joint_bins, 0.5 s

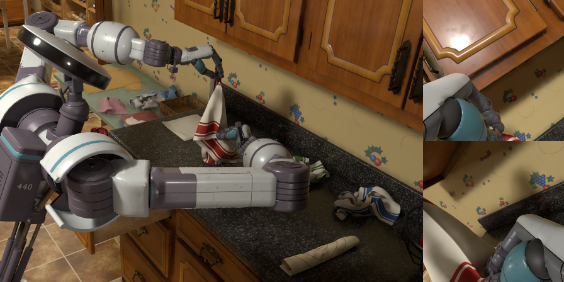R joints -67 147 72 96 43 4 122, 757 149 1074, -24 91 -34, 97 25 1, 0, tips 20 49 153, 30 61 155, 5 58 153. L joints -31 117 66 126 32 -49 82, 749 191 1307, 63 -13 -77, -75 15 -64, 0, tips 24 -50 154, 33 -66 155, 7 -59 153. Torso joints 476. Base. Camera -345 -1147 1957, 56 68 -47, 79 -60 6

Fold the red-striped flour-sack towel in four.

144 110 125 151 122 104 118 1 128 128 128 128 128 128 128 128 128 131 129 129 131 131 126 128 0 128 128 128 128 128 128 128 128 128 128 128 128 128
